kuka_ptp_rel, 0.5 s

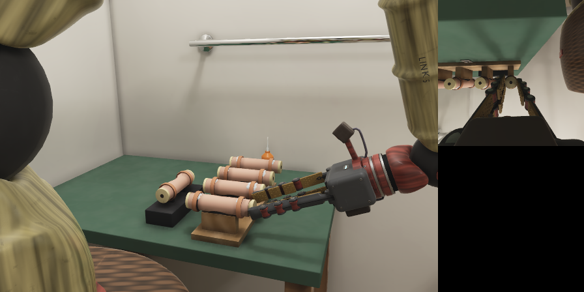R joints 66 35 31 90 43 84 16, 359 -274 69, 36 85 -39, -92 38 -1, 27. Torso joints 152. Camera -233 -183 336, 97 -3 -26, -3 -100 -2

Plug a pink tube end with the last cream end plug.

PTP_REL {A1 -0.96, A2 -0.74, A3 0.52, A4 1.07, A5 0.89, A6 -1.03, A7 -0.34}
GRIP(17.8)
